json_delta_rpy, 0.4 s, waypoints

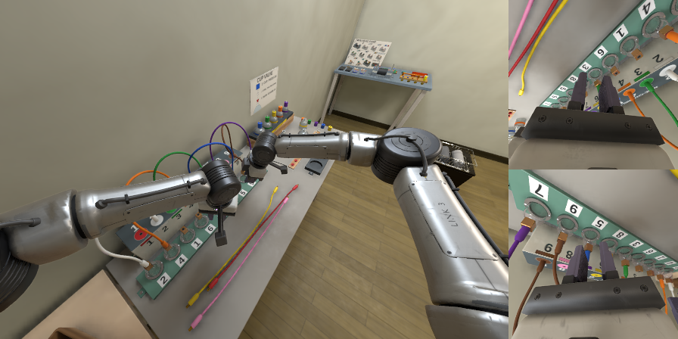R 627 -204 120, 26 21 -94, -92 35 -18, 23. L 508 -45 154, 17 14 -98, 42 89 20, 23. Base. Camera 232 -35 612, 62 -30 -73, -43 -90 0

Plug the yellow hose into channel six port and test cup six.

{"right": {"position": {"x": -13.4, "y": -11.6, "z": -8.3}, "rotation": {"roll": -13.2, "pitch": 0.7, "yaw": 7.7}, "grip": 0.30}, "left": {"position": {"x": -35.1, "y": 0.6, "z": -13.2}, "rotation": {"roll": 7.4, "pitch": 11.8, "yaw": -6.0}, "grip": 0.28}, "base": {"forward": 0.1, "left": -0.1, "turn_left": 0.0}}
